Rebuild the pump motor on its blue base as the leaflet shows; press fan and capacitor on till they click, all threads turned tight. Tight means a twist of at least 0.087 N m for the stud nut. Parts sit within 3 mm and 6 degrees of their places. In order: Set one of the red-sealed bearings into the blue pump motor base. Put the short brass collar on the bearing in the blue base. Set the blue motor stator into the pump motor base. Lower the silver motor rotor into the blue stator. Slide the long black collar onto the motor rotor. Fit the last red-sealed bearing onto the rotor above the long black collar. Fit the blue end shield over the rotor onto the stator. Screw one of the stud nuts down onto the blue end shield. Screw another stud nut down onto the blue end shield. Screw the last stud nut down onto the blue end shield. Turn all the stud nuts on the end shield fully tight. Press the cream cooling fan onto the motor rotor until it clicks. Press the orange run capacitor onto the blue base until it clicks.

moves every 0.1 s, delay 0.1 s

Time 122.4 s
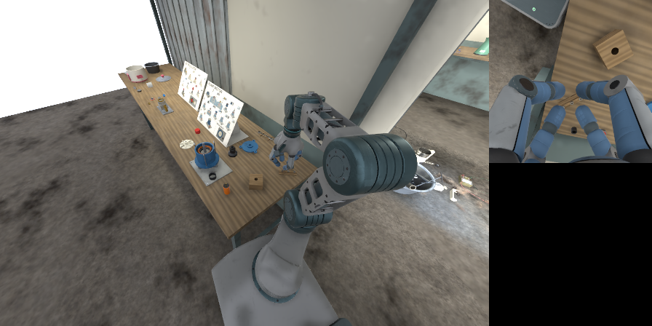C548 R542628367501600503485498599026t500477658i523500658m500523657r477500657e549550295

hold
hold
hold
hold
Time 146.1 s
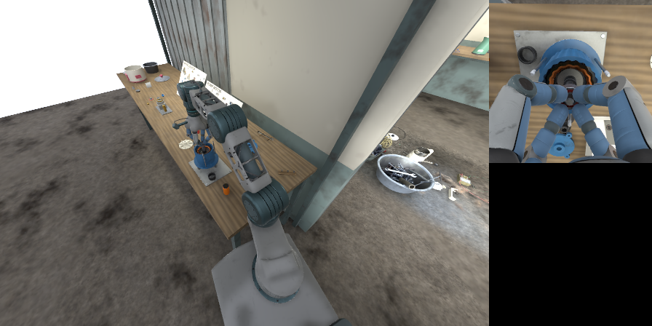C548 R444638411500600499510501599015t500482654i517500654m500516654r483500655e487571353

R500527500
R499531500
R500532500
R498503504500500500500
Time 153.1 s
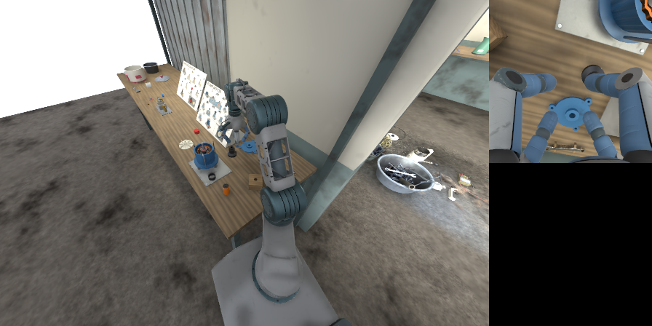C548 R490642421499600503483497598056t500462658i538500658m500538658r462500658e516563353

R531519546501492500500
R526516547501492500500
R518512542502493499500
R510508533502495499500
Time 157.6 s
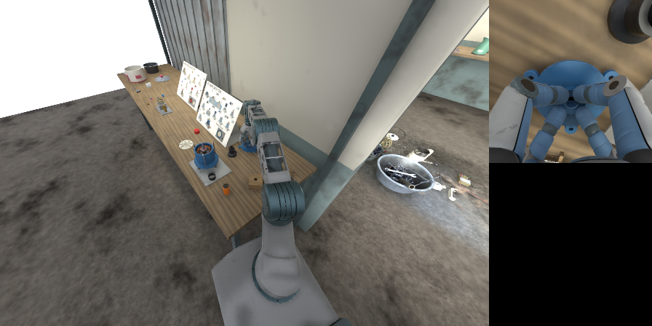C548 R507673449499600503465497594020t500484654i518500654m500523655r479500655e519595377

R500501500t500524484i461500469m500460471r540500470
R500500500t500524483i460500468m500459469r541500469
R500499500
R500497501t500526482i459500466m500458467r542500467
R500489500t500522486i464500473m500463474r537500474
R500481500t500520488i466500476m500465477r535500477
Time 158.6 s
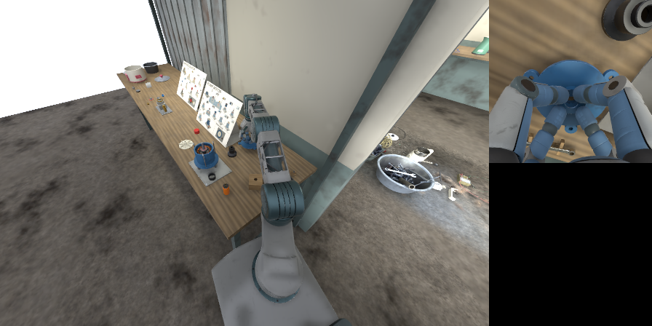C548 R507665449499600503465497594020t500484654i518500655m500523655r479500655e519592376

R499487500
hold
hold
hold
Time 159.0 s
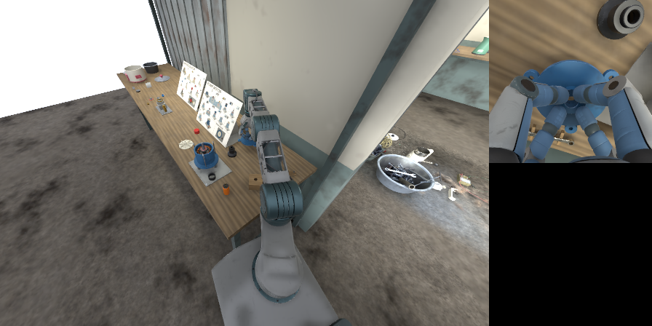C548 R507659449499600503465497594020t500484654i518500654m500523655r479500655e518591375

hold
R496488492500502500500
R491475483500504500500
R485462474500506500500
R481457470500507500500
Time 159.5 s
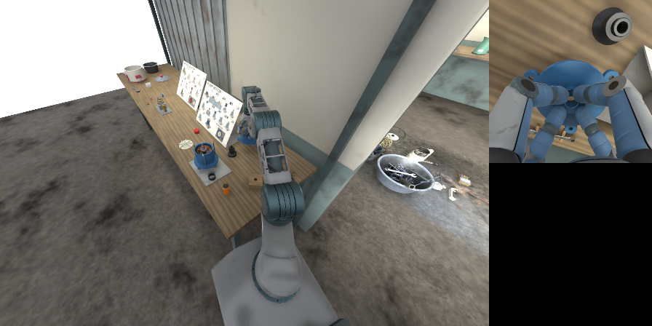C548 R504653444500600503469497595020t500484654i518500654m500523655r479500655e518585373

R479455467500508500500
R478455465500508500500
R477456464500508500500
R474458464499507500500
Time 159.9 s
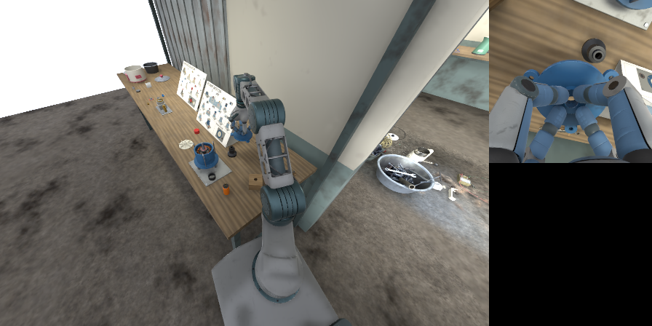C548 R496635431500600504480496598020t500484654i518500654m500523655r479500655e516569360

R471461463499507499500
R466466463499508499500
R459474465500508500500
R453483470500508500500
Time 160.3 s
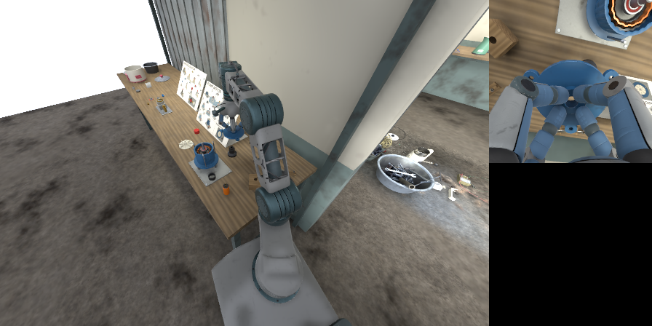C548 R483619416501600504491496600020t500484654i518500654m500523655r479500655e511560348

R448497478499507500500
R443508487500507500500
R444517497500508500500
R447518504500508500500
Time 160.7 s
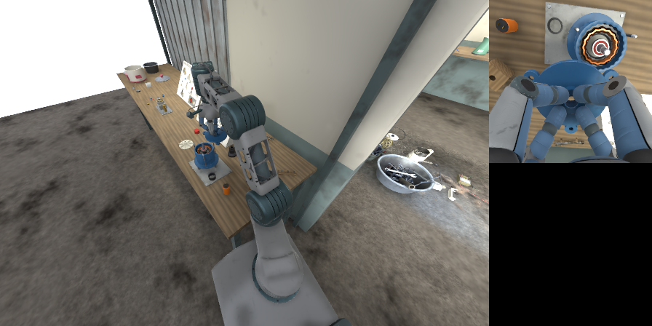C548 R461619407501600504502496600020t500484654i518500654m500523655r479500655e498559343

R455517506500506500500e451519508
R467513506501504500500e454515500
R483506503501502500500e471509497
Re489502497
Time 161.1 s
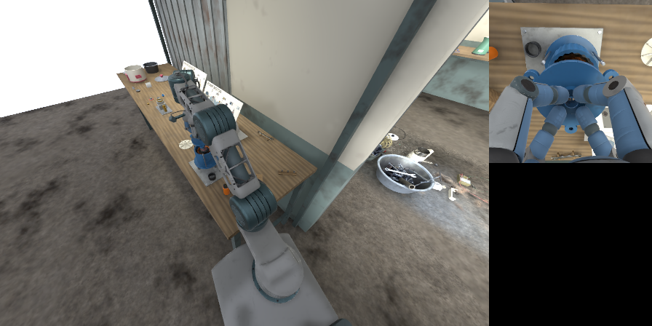C548 R445626410501600504511496599020t500484654i518500654m500523655r479500655e479567346

hold
hold
hold
hold
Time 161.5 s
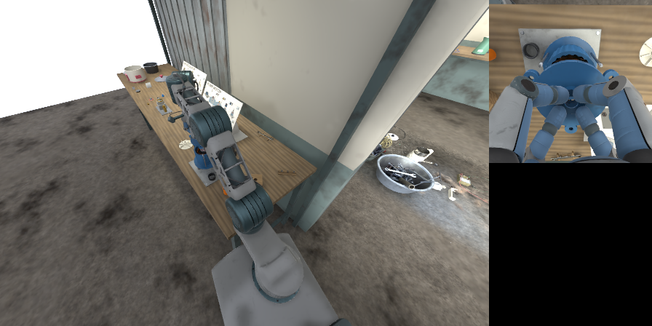C548 R444626410501600504511496599020t500484654i518500654m500523655r479500655e476568346

hold
R501499500
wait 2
R501509500e504494495
R501519500
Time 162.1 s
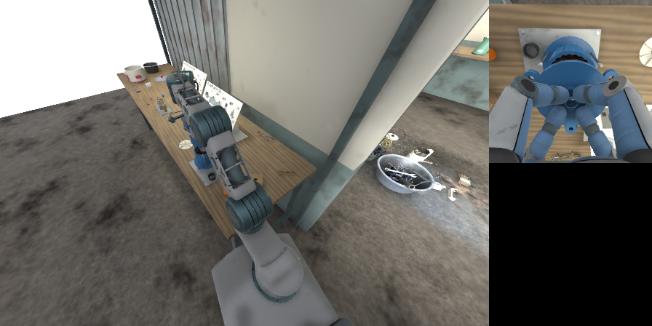C548 R444626410501600504511496599020t500484654i518500654m500523655r479500655e476568346

R500521498
R500516499
R501512500
R500511500
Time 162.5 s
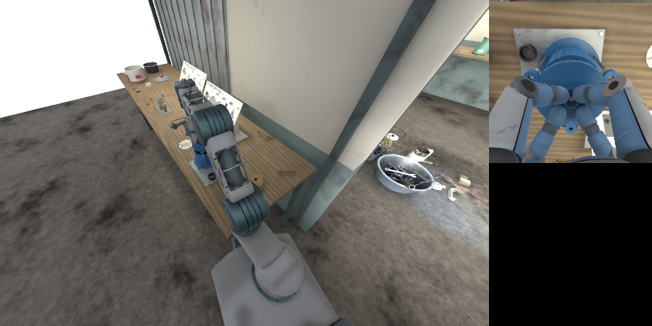C548 R444635410502600504511496599020t500484654i518500654m500523655r479500655e478566344

R500510500
R501511499
R501510500
R500510500
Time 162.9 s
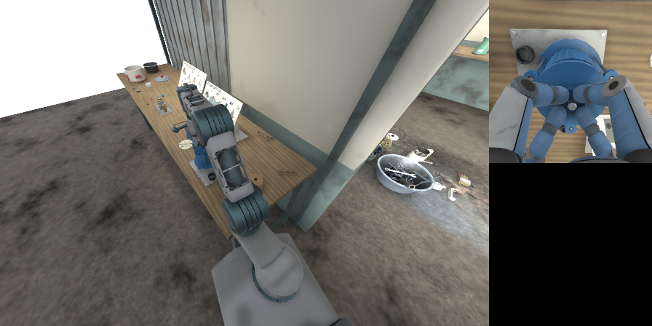C548 R444639410501600504511496599020t500484654i518500654m500523655r479500655e478566344

R500506500
hold
hold
R501500499t500527481i457500463r544500464
Rt500519487i466500474m500465475r535500474
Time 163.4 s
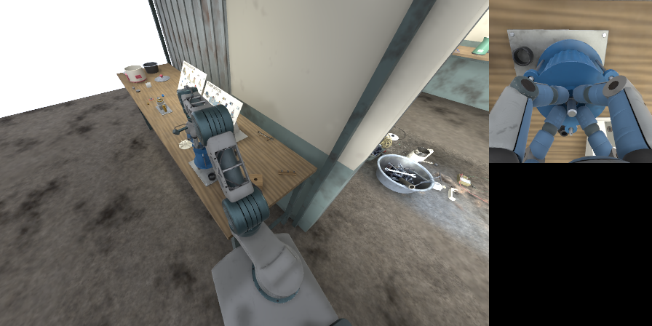C548 R444642410501600504511496599020t500484654i518500654m500523655r479500655e478566345

Rt500499498i491500493m500488493r511500493
R501500499499500500500t500483503i514500502m500509502r489500502
Rt500480505i519500504m500513503r485500503
Rt500482505i521500505m500516504r482500504
Rt500493501i512500502m500512502r490500502
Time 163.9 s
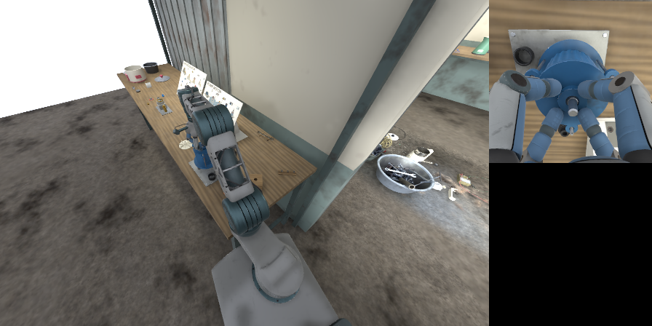C548 R444642410501600503511497599044t500468657i530500657m500530657r470500656e478566345

Rt500499500i503500500m500504500r497500500
R500499500m500499500
R500493500i498500500m500498500r501500500
R500486500
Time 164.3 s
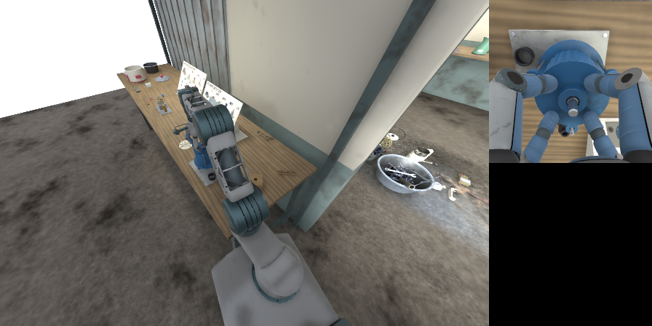C548 R444641410501600503511497599053t500464658i537500658m500537658r464500657e478566345

R500480501
R500479500
R500478500
R500478500
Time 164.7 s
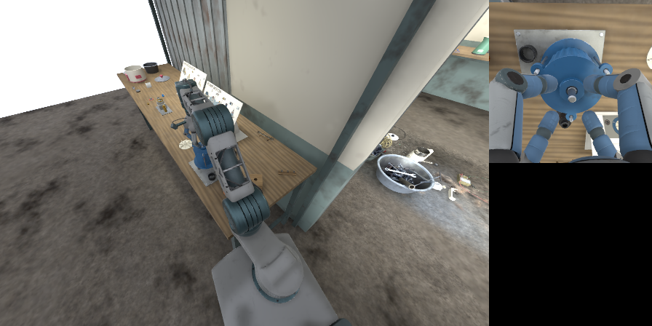C548 R444633410501600503511497599052t500465658i535500658m500536658r464500657e478566344

R500485500
R500494500
hold
hold
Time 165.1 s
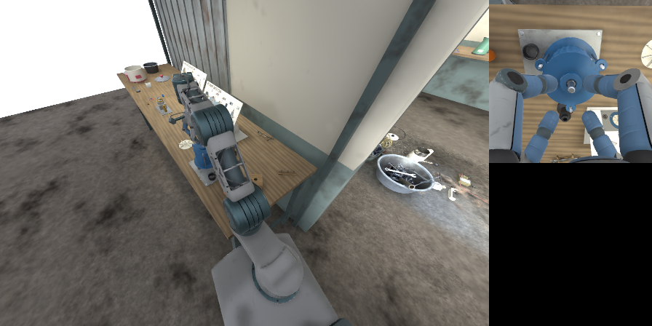C548 R444628410501600503511497599052t500465658i535500658m500536658r464500657e478566345

hold
hold
R500501500
hold
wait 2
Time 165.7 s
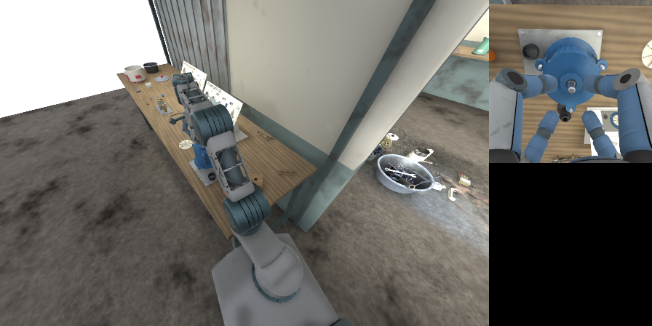C548 R444628410501600503511497599052t500465658i535500658m500536658r464500657e477566345

Rt500498501i504500501m500502501r497500501
Rt500485504i523500505m500515504r482500503
Rt500466505i548500503m500535505r448500501
Rt500453500i572500487m500549500r431500491
Rt500458496i561500482m500544496r432500478
Ri539500482r456500479
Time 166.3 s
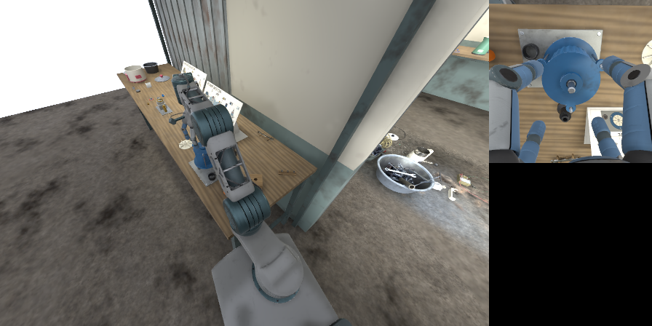C548 R444628410501600503511497599115t500432663i579500662m500566663r421500661e477566345

Rt500489497i518500488r479500487
Ri511500491r490500492
Ri508500493
R507500500500499500500t500510500m500490500
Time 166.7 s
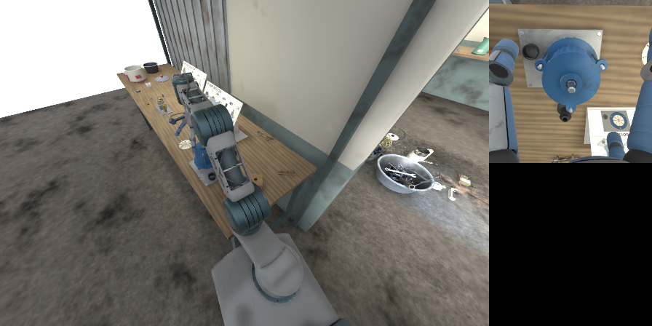C548 R444628410501600503511497599160t500407658i618500643m500593658r378500640e477566345

R522501501500498500500t500512500m500489500r499500499
R540502502500496500500t500511499m500490499
R554503501500494500500t500510499m500491499
R561505500499493500500t500511499m500490499
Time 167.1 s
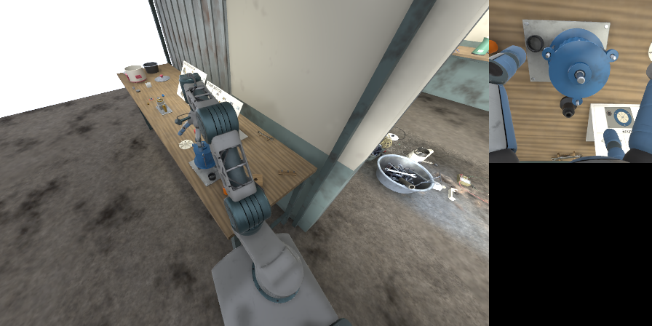C548 R453629410501600503507496600145t500418658i624500638m500583658r376500638e483562343

R562508498499493500500t500512500m500489500
R562511497499493500500t500513500m500489500
R562513496499493500500t500513500m500488500
R561515495499494500500t500512500m500488500
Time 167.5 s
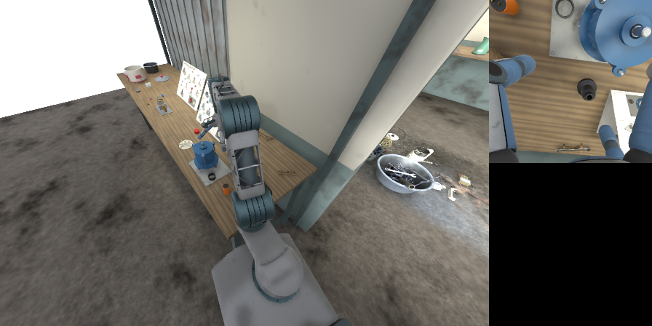C548 R478632410501600503497497600119t500433657i624500638m500571658r376500638e497556339

R561518494499494500500t500512500m500488500
R559520492499493499500t500512500m500488500
R559521491499493499500t500512496m500488500
R558522490500493500500t500512486m500488498
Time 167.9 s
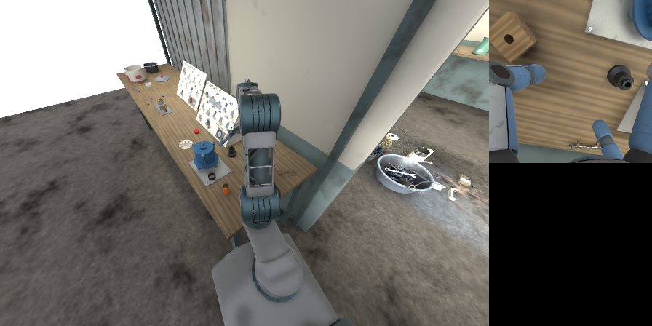C548 R504640407500600502487498599090t500448657i624500638m500557658r376500638e509553337

R558523490500493500500t500512477m500488489
R557524489499493500500t500512476m500488482
R556525489499494499500t500511484m500487473
R556526488500494499500t500510492m500488478
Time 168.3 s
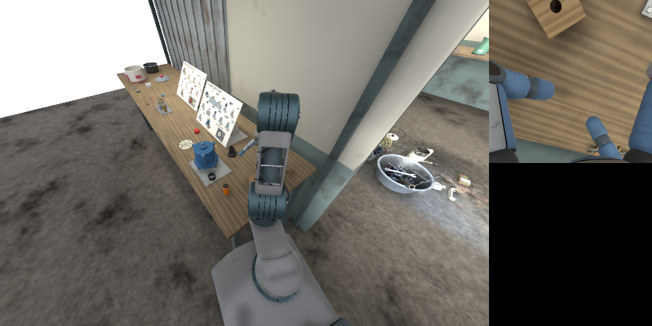C548 R528650403500600501476499597058t500465635i624500638m500542649r376500638e521553338

R556525487500493500500t500509497m500489486
R556525486499493500500t500513499m500490495
R557524486499493500500m500488499
R551521487500494500500t500505500m500488500
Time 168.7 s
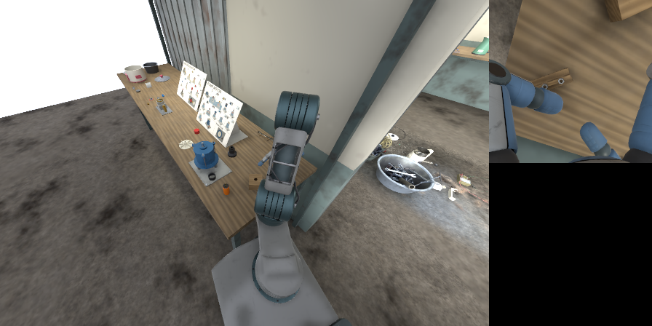C548 R552660398500600500466500594031t500478627i624500638m500528628r376500638e533555341

R542516489500495500500t500501499m500497498r501500500
R528511493500497499500t500507495i497500503m500491492r503500503
R513505497t500502499i500500501m500496498r501500500
Rt500505496i496500504m500490493r504500504
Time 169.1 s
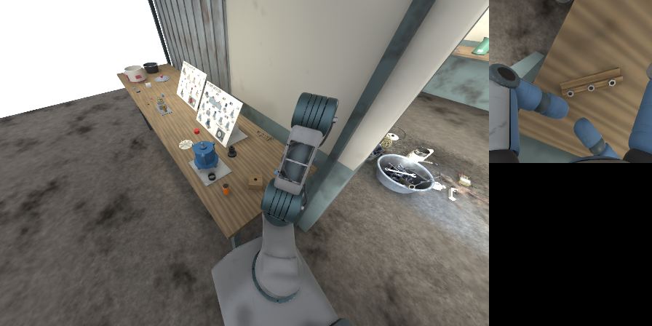C548 R570668393499600500459500591014t500485626i623500639m500518626r377500639e545557343

Rt500497503i502500498m500501504r499500499
Ri502500498m500502504
R499501500
R498511503500499500500i501500499r498500498
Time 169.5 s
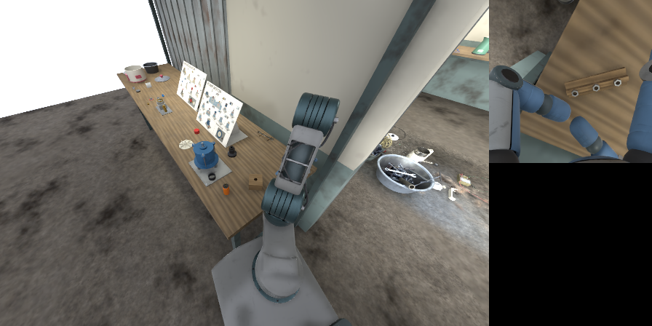C548 R571668393500600500459500591009t500486626i623500639m500514625r378500640e545557343

R497522506500498500500r499500499
R497525506500498500500
R498522503
R499519501
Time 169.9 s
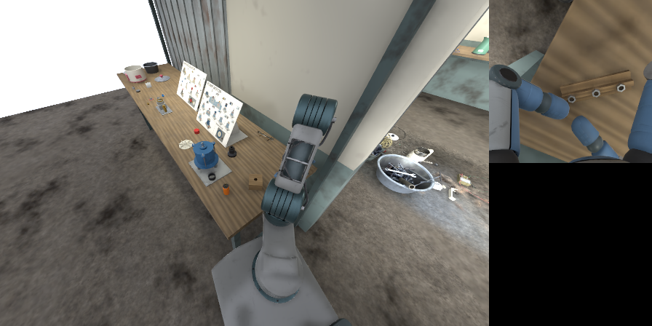C548 R570675395500600500458500591012t500485627i624500638m500515627r376500638e547560348

R499518500
R500511500
hold
R500500500
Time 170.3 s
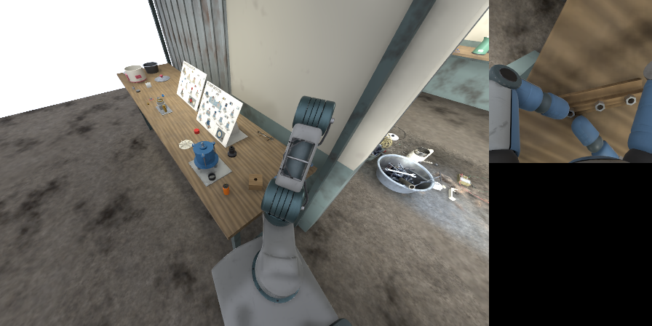C548 R569682395500600500457500590012t500485627i624500638m500515627r376500638e548563352

hold
hold
Rt500505500m500495500
hold
Rt500505500m500495500
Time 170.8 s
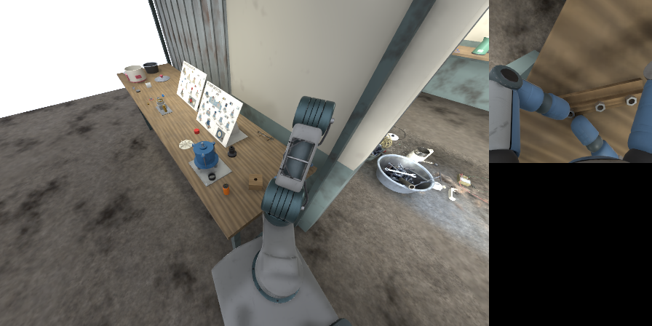C548 R569682395500600500457500590007t500487628i624500638m500513627r376500638e548563352

Rt500505500m500495500
Rt500501500m500500501
Rt500501499i498500501m500498498r501500501
Rt500501497i494500505m500496496r505500504
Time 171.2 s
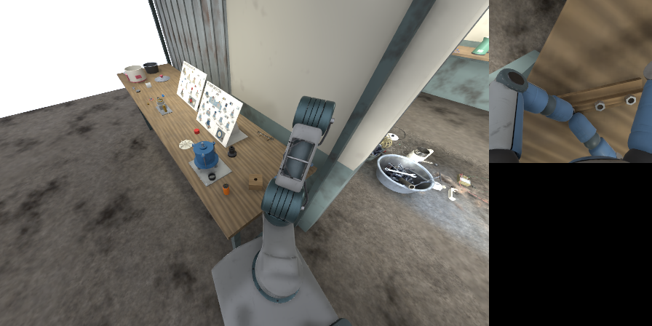C548 R569682395500600500457500590002t500490628i624500638m500511628r376500638e548563352

Ri493500506m500497496r507500506
Rt500503498i494500505m500496497r507500506
Ri493500505m500496497r507500505
Ri493500505r507500505
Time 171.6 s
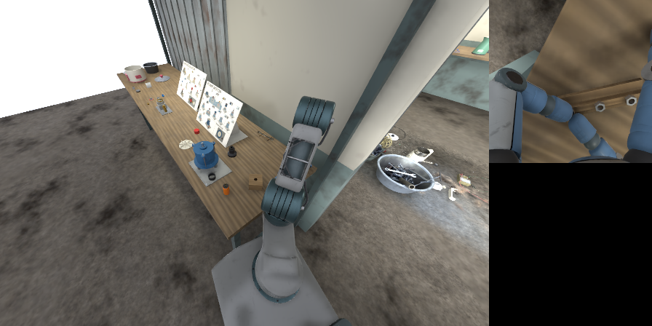C548 R569682395500600500457500590002t500490627i617500644m500511627r383500644e548563352

Ri493500505r507500505
Ri493500505m500495496r507500505
Ri504500497r496500497
Ri504500497r496500497
hold
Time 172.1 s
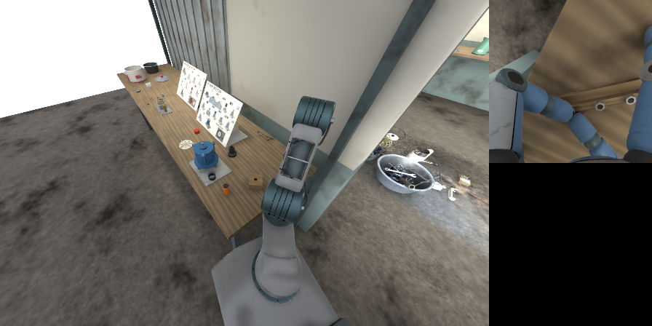C548 R569682395500600500457500590002t500490628i614500646m500511628r386500646e548563352

Ri504500497r496500497
Rt500502498i504500497m500496497r496500497
Ri504500497
hold
hold
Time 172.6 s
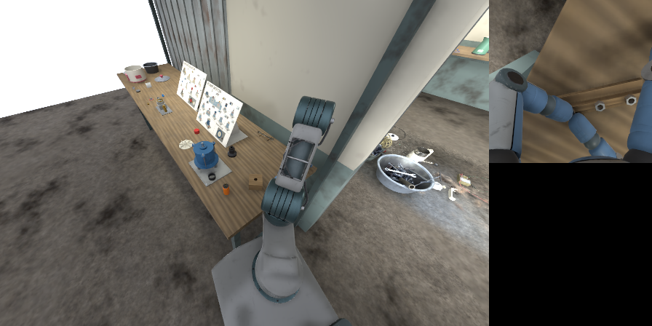C548 R569682395500600500457500590002t500490628i621500641m500511628r380500641e548563352

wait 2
R500499500
R500496500
R500493500
R500491500
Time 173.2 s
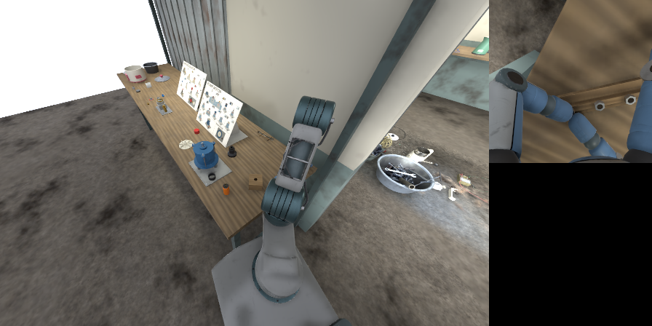C548 R569682395500600500457500590002t500490628i621500641m500511628r380500641e548563352

R500488500
R500485500
R500482500
R500482500
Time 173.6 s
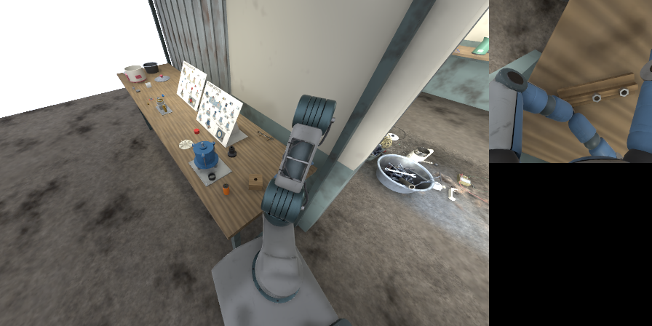C548 R569677395500600500457500590002t500490628i621500641m500511628r380500641e547561349

R500485500
R500489500
R500494500
hold
